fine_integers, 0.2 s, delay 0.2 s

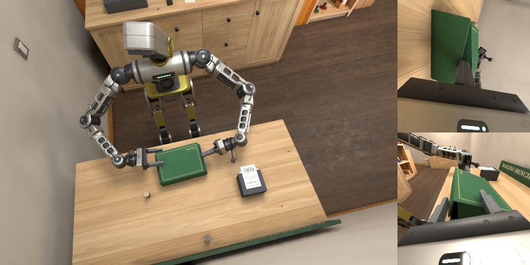R 477 -108 106, 7 99 -13, 96 -3 28, 71. L 514 113 87, 7 -96 -27, 1 -27 96, 0. Base. Camera 873 43 1132, -43 6 -90, 23 97 -4
47656,-10846,10584,-12015,-15030,-13867,7117,51369,11318,8694,18470,584,508,0,0,0,0

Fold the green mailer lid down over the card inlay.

47108,-10785,10090,-12292,-14678,-13445,8185,51310,11400,7909,18653,628,422,0,-1,3,0
